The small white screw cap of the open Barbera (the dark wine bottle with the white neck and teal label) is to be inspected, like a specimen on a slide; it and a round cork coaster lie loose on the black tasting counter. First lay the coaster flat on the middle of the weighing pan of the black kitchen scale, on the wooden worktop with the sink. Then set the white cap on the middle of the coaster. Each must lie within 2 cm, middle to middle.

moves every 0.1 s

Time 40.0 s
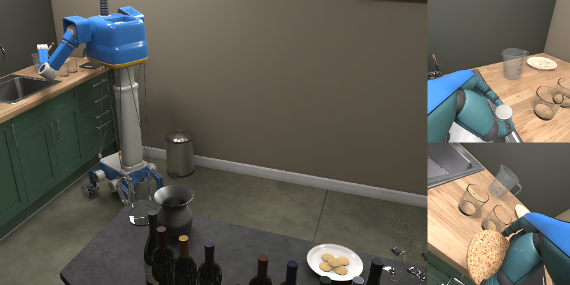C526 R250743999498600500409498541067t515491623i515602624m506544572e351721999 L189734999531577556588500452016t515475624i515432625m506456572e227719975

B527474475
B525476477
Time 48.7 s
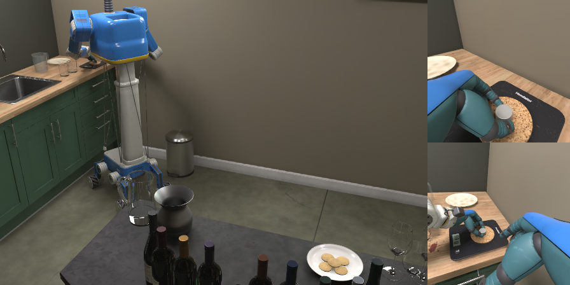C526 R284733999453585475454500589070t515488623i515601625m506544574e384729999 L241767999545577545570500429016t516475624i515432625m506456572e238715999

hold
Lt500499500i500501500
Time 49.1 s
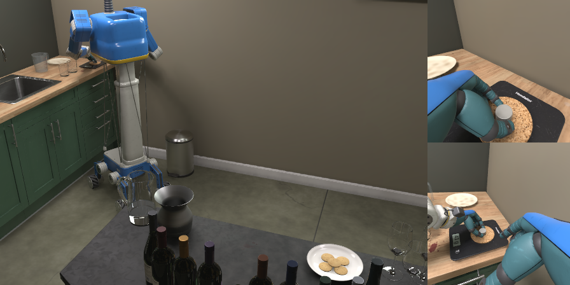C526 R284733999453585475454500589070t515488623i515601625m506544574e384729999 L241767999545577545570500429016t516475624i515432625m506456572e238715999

Lt500504500i500495500
Lt500507500i500492500m500500501
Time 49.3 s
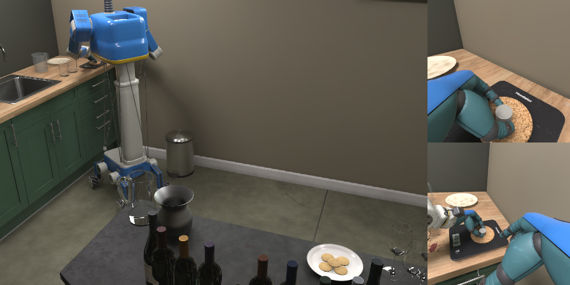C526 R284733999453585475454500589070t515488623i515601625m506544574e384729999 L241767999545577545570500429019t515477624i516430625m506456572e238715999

hold
hold
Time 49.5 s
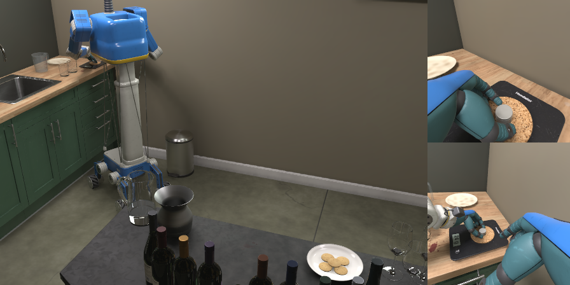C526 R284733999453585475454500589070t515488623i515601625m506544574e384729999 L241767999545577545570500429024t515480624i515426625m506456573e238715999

Lm500500501
L499492497t500502500i500498500
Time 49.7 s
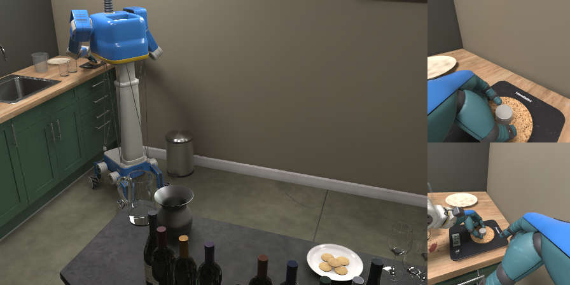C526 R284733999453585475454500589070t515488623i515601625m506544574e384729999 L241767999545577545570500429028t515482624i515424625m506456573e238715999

L498481495t500502500
L497469491t500504500i500496500
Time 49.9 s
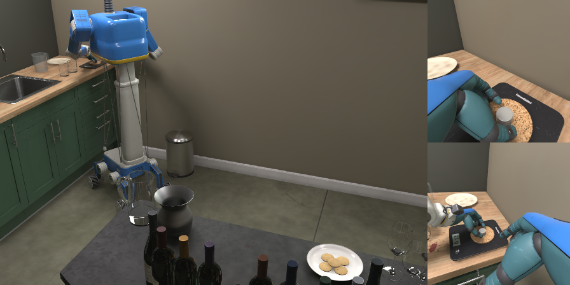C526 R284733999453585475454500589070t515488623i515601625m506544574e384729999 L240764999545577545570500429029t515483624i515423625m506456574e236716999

L497460485e482502484
L499455476t500506500i500495500e477503478
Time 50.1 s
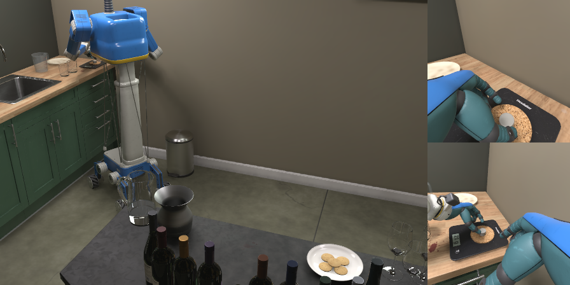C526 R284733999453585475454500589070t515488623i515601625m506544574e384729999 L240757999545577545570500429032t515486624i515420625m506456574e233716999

L503457465i500496500e475505471
L506463457t500504500e479509466
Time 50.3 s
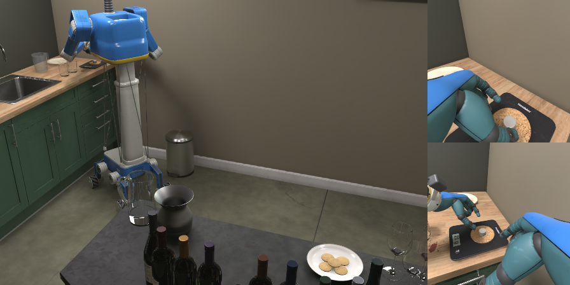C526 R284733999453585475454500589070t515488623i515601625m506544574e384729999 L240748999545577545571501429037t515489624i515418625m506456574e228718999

L509468451i500498500e484510463
L510473451
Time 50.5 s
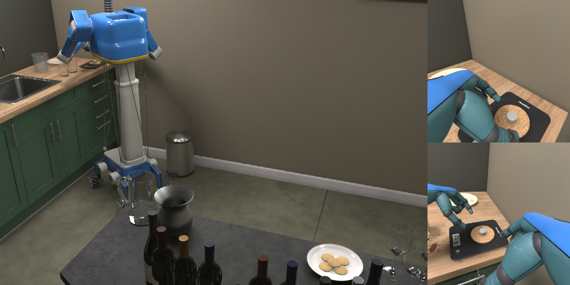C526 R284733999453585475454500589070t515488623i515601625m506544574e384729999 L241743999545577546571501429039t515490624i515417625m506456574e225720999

L510476453
L507482465
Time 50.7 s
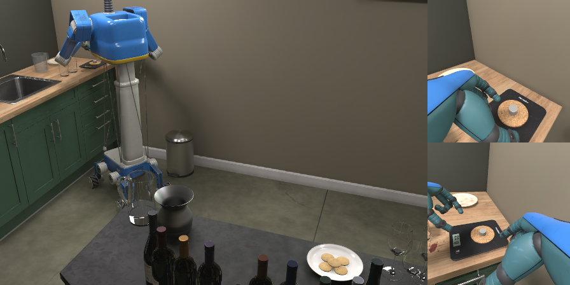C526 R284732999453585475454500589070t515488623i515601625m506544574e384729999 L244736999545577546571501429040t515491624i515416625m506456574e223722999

L504491481
hold
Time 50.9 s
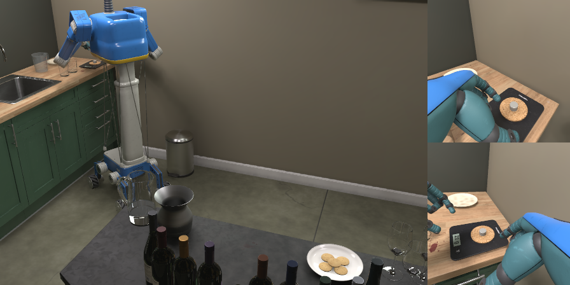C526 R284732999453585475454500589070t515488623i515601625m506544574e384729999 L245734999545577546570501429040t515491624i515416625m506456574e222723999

hold
hold
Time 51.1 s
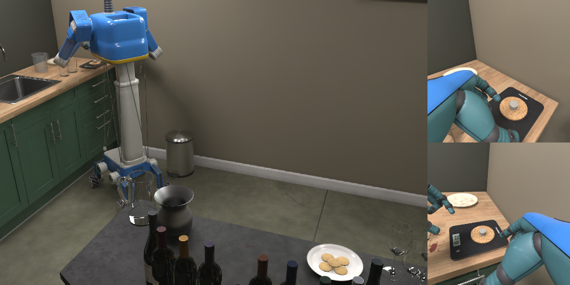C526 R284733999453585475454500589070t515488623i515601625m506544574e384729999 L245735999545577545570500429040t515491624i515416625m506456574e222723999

hold
hold
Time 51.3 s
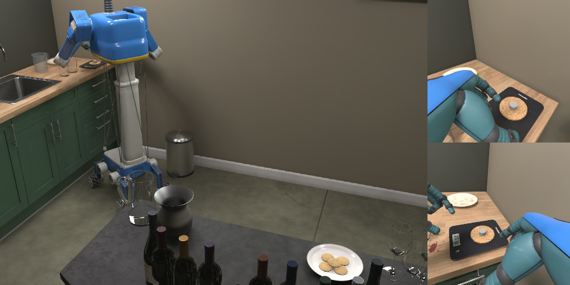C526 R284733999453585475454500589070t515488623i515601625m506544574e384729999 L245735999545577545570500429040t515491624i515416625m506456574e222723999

L501498499
hold
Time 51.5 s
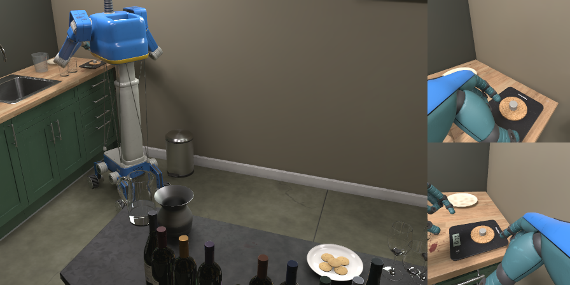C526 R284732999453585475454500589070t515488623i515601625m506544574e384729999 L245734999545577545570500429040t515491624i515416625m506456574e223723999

hold
hold
